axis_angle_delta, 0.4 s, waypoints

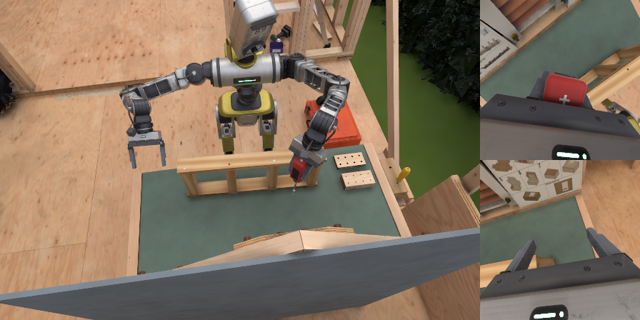R 483 -399 340, 72 0 -69, 0 -100 0, 100. L 601 132 398, 27 -29 -92, -73 -68 0, 42. Base. Camera 1096 -63 1317, -52 0 -85, 7 100 -4

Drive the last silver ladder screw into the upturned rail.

right position: 0.0 0.0 0.0
left position: -6.9 -12.7 4.4; rotation: -0.73 0.09 -0.68 0.2; gripper: 2.0
base: 0.0 0.0 0.0
